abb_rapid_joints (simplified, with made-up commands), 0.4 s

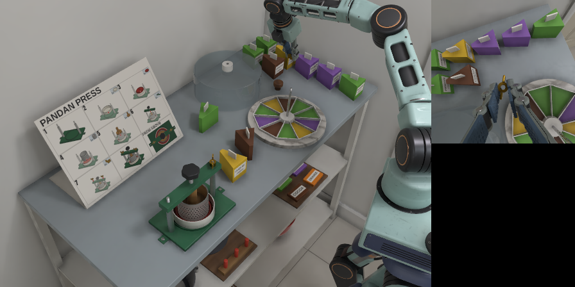R joints 64 66 69 64 -85 88 -77, 513 -476 1037, -12 -43 -90, -96 29 -1, 17. Torso joints 408. Base. Camera 125 907 1941, 32 -65 -69, -89 -45 0
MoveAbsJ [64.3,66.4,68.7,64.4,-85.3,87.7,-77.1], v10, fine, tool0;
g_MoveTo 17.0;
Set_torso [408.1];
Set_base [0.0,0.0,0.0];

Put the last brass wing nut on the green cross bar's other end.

MoveAbsJ [64.9,58.9,74.4,73.9,-81.0,92.4,-74.9], v300, fine, tool0;
g_MoveTo 9.9;
Set_base [0.1,0.0,0.0];
